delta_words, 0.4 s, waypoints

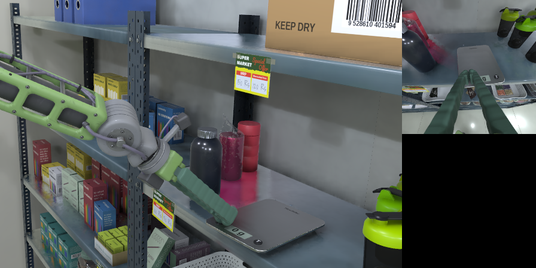R 65 413 910, 62 66 42, 62 -9 -78, 0. Camera 1844, 1 26 97, 100 -4 0

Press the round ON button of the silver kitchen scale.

R left 1 up 15 away 1 tipaway 0 open 40
